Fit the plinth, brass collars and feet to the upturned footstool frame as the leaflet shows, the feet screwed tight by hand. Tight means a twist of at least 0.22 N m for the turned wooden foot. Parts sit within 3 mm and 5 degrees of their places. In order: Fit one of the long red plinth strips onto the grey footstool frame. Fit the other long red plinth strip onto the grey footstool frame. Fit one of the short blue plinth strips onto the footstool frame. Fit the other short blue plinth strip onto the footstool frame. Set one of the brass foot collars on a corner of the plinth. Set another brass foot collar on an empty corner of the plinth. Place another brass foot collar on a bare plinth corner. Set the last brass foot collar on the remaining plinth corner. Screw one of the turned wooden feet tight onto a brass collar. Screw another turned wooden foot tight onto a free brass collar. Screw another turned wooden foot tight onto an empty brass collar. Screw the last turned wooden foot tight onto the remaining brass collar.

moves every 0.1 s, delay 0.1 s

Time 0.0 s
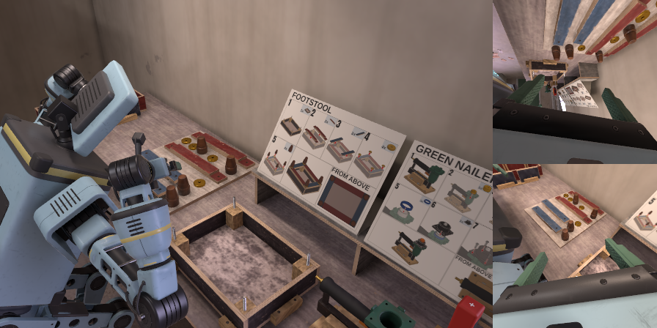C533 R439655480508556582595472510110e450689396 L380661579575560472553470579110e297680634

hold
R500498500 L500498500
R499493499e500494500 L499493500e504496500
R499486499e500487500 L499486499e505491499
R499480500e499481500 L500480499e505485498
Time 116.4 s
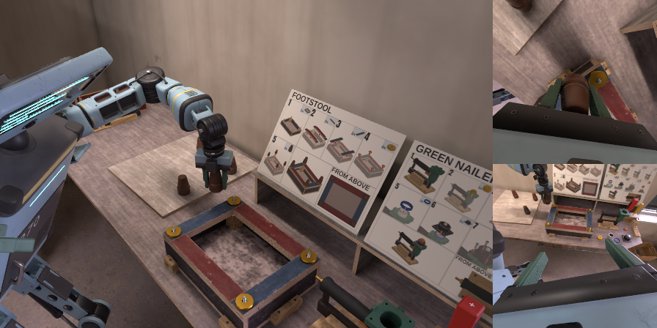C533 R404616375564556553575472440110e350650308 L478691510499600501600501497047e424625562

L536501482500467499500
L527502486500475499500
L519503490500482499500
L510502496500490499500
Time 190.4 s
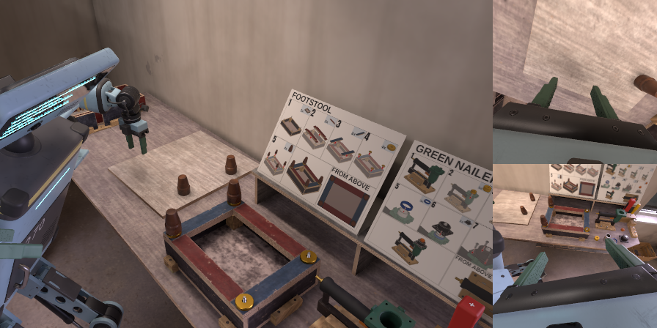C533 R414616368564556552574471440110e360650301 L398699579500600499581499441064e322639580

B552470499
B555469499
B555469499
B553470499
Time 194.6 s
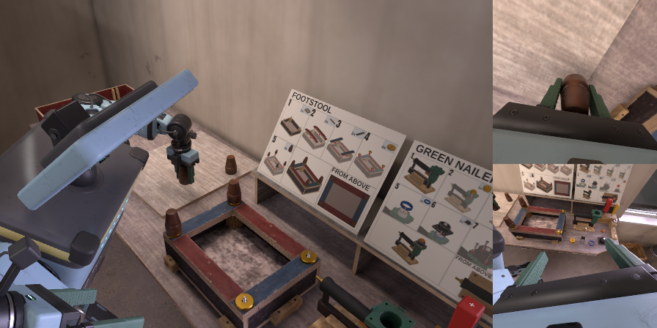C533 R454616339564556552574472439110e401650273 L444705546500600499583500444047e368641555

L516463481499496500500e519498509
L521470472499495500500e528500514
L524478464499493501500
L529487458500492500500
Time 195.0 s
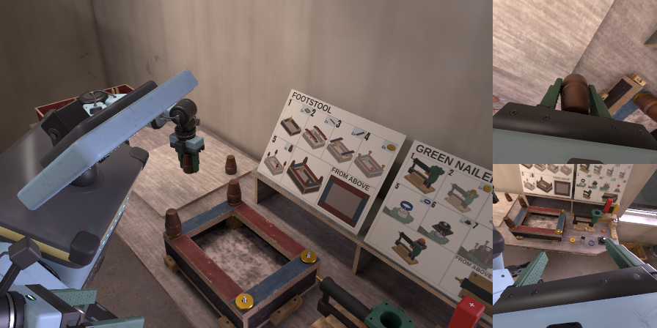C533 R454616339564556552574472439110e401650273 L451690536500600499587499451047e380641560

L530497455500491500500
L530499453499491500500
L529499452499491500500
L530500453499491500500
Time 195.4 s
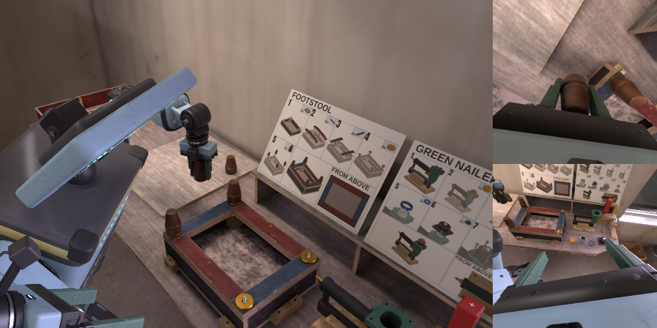C533 R455616339564556552574472439110e401651273 L463688517499600500593501462047e407640565

L531500454499491500500
L532500455500491500500
L533500456500491499500
L534500457500491499500
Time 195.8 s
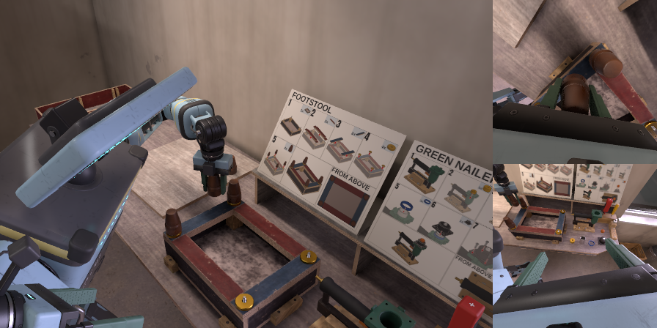C533 R455616339564556552574472439110e401651273 L476688497499600500597501475047e437641559

L536500458500491500500e558501474
L538500460500491500500
L539500461500490499500
L539500463499490499500
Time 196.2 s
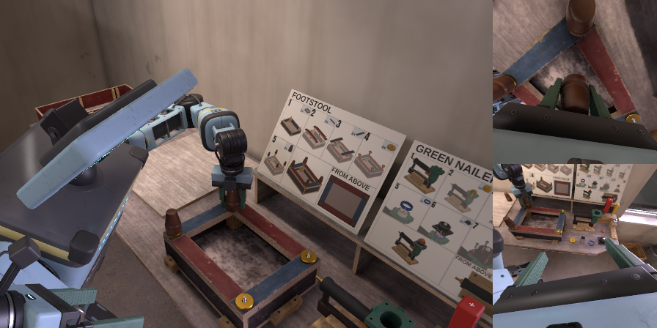C533 R455616339564556552574472439110e401650273 L492688480499600501599501489047e461642546

L540500464500491500500
L542500466500491500500
L544500467500491499500e531497462
L545500469500491499500e528496461
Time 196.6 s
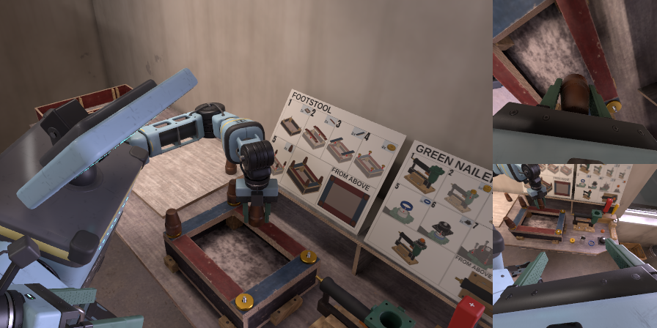C533 R455616339564556552574472439110e401650273 L509688464499600501600501503047e476642529

L545500469500491499500e526497458
L545500470500491499500
L544499470500491499500
L541503472500492499500
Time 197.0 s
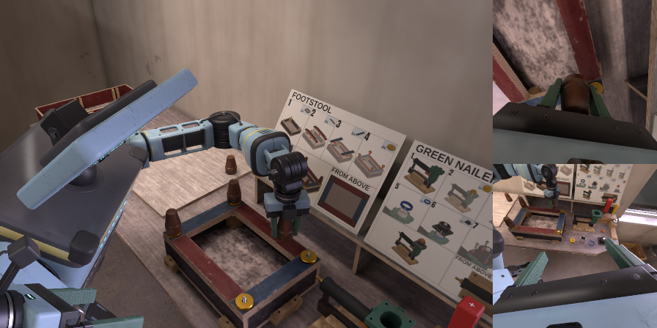C533 R455616339564556552574472439110e401650273 L528688450499600501599501516047e486641510

L536506475500493499500
L526510482500495499500
L516513489500497499500
L508510496
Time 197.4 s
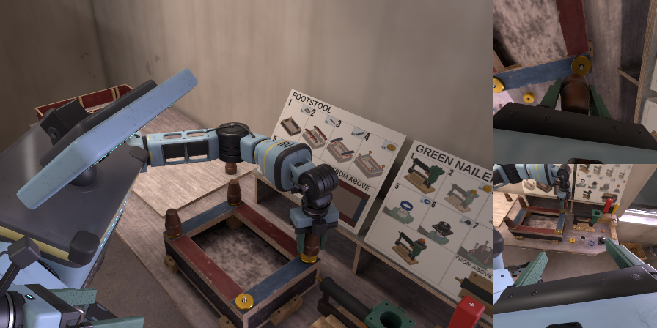C533 R455616339564556552574472439110e401650273 L541691439499600501597501525047e490642495

hold
hold
hold
hold
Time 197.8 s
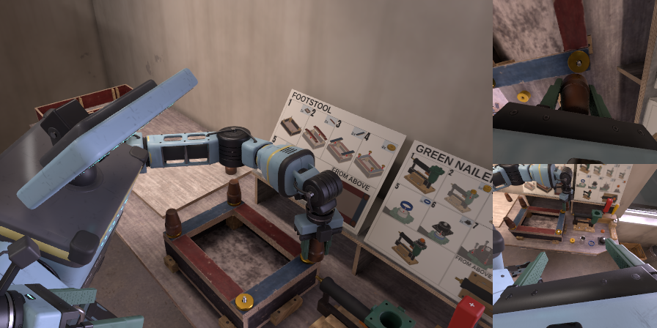C533 R455616339564556552574472439110e401650273 L543693439500600501597500526047e490643494

hold
L498502509
L496505518
L495507520499500501500
L495507517
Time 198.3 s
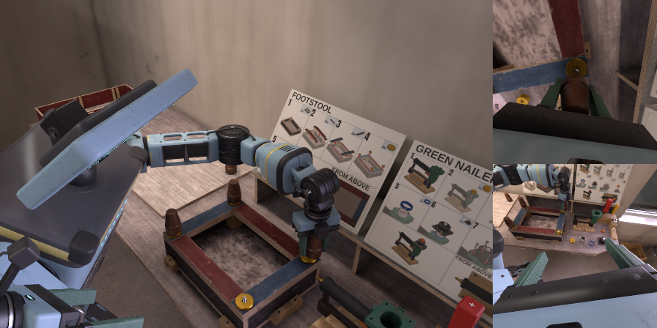C533 R454616339564556552574472439110e401651273 L541695445499600500597501526047e489644500

L497509510
L499511504
L500512500
L500511500
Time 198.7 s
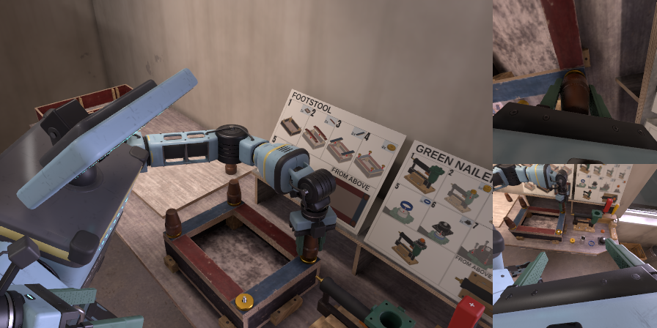C533 R455616339564556552574472439110e401650273 L541699447499600500597501526047e488646503

L500507500
hold
hold
L500504500500522500500
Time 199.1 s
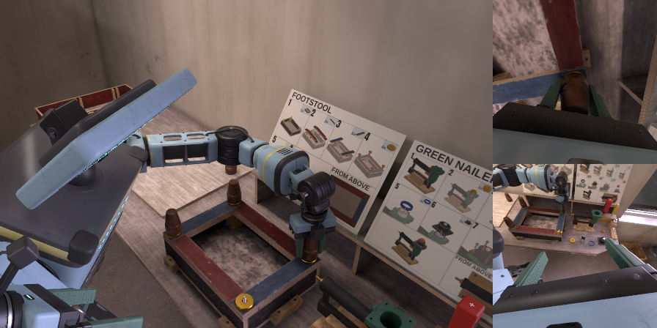C533 R454616339564556552574472439110e401650273 L541700447499600500597501526047e488647503

L500504500500545500500
L500504500500554500500
L500504500500555500500
L500504500500555500500
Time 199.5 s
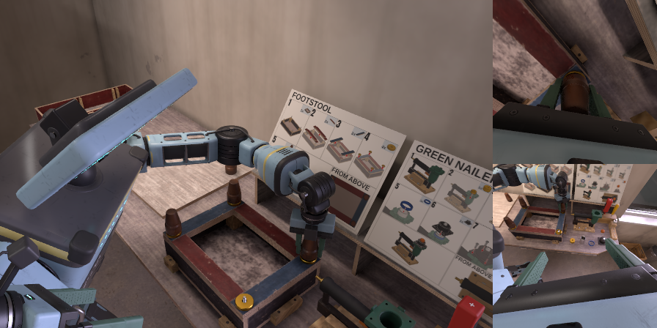C533 R454616339564556552574472439110e401651273 L541700447499600500590501456047e488647503

L500504500500555500500
L500504500500555500500
L500504500500555500500
L500504500500555500500
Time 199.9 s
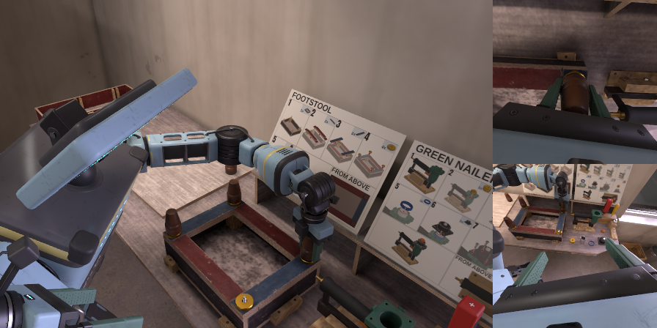C533 R454616339564556552574472439110e401650273 L541700447499600500530501405047e488647503

L500504500500555500500
L500504500500555500500
L500504500500555500500
L500504500500555500500e500497501
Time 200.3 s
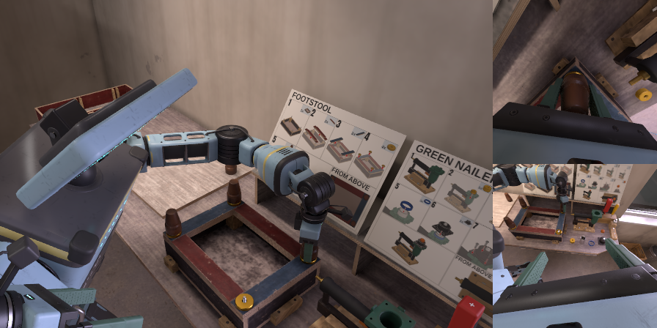C533 R454616339564556552574472439110e401650273 L541700447499600500452500412047e488646503

L500504500500555500500
L500504500500556500500
L500504501500556500500
L500504501500555501500
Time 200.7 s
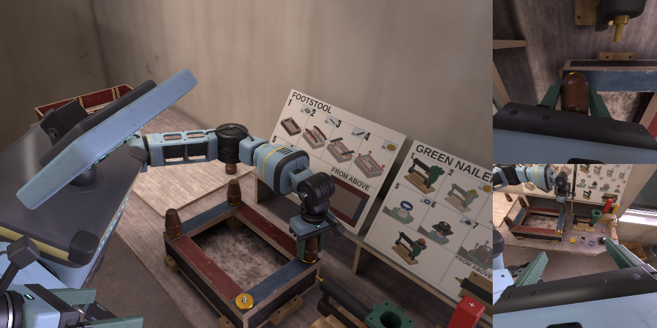C533 R454616339564556552574472439110e401650273 L541700447499600500403499475047e488645503

L500504501500555501500
L500504500500555500500
L500504500500555500500
L500504501500555500500
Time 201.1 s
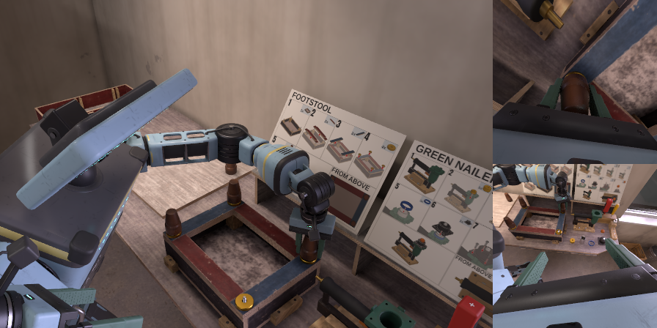C533 R454616339564556552574472439110e401650273 L541700447499600500415499552047e488645503

L500504501500555500500
L500504501501555500500
L501504500501555500500
L501504500500555500500
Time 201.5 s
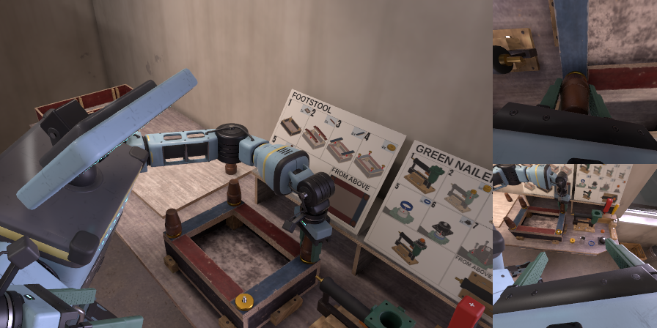C533 R454616339564556552574472439110e401650273 L541700447499600500479500598047e488645503

L500504501500555500500
L500504501501555500500
L500504500501552500500
L501504500500533500500
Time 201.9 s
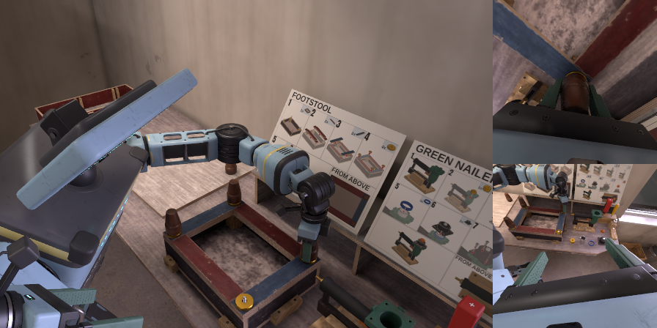C533 R454616339564556552574472439110e401650273 L541700447499600500555501584047e488645503

hold
L500504500501502500500
hold
L500504500500500500510
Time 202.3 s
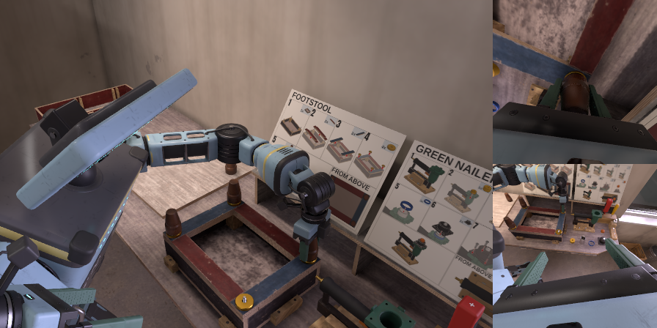C533 R454616339564556552574472439110e401650273 L541700447499600500563501577047e488645503

L500504501500499500509
L500504501501494500500
L500500500501475500500
L500499500500455500500e500497500
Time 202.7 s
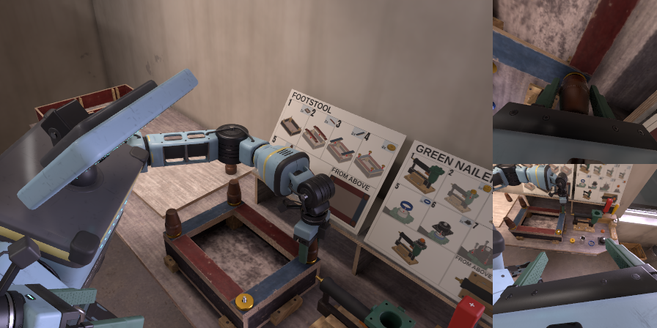C533 R455616339564556552574472439110e401650273 L541701447499600500550500587056e488646503

L500500500500446500500
L500500500500444500500
L500500500500444500500
L500500500500444499500
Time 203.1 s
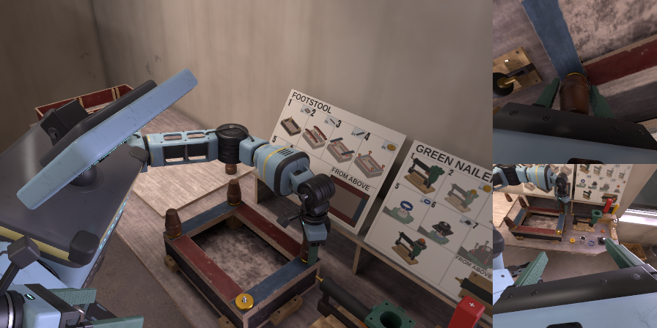C533 R455616339564556552574472439110e401650273 L540701447499600500471499596056e488646503

L500500500500444500500
L500500500500444500500
L500500500500444500500
L500501500500444500500e500498500
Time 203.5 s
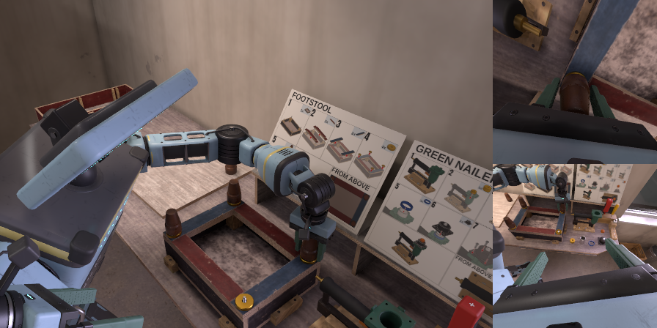C533 R455616339564556552574472439110e401650273 L541701447499600500410499543056e488646503

L500500500500444500500
L500500500500444500500
L500500500500444500500
L500500500500444500500
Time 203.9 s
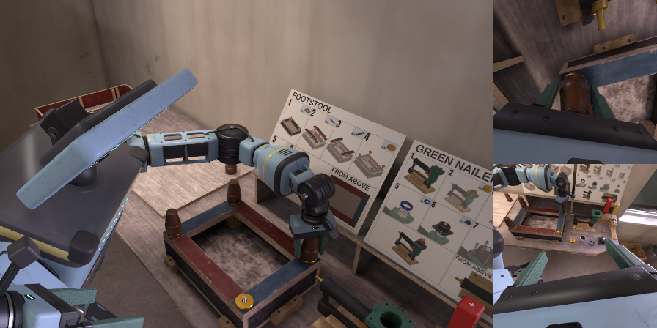C533 R455616339564556552574472439110e401650273 L541701447499600500408499462056e488646503

L500500500500444500500
L500501500500444500500
L500500500501444500500
L500500500501444500500
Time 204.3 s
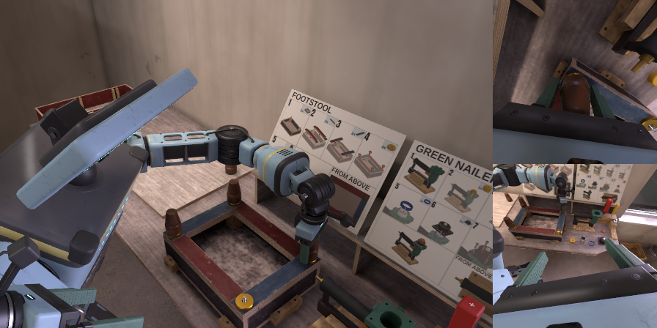C533 R455616339564556552574472439110e401650273 L541701448499600500466500406056e488647503

L500500500500444500500e501497499
L500500500500444499500
L500499500500444499500
L500501500500444500500
